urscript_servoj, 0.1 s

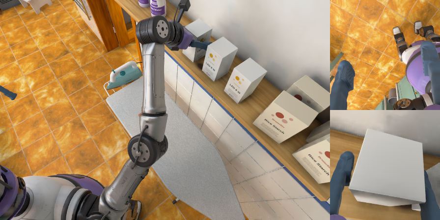R joints 140 29 -111 37 -109 86 39, 620 -514 1553, 59 -59 -56, -71 -71 0, 88. L joints -23 142 53 91 138 -103 41, 409 260 1366, 0 0 -100, 0 -100 0, 100. Torso joints 310. Camera 97 -489 2010, 45 9 -89, 14 -99 -2
servoj([2.4402, 0.5135, -1.9321, 0.6516, -1.8986, 1.5035, 0.6865]) # right
rq_move(30) # right
servoj([-0.4017, 2.4748, 0.9321, 1.5798, 2.4081, -1.7899, 0.7100]) # left
rq_move(0) # left
set_torso([0.310])

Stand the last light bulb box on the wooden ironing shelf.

servoj([2.4669, 0.5433, -1.9340, 0.7412, -1.9030, 1.5354, 0.7324]) # right
servoj([-0.3993, 2.4732, 0.9323, 1.5823, 2.4084, -1.7902, 0.7114]) # left
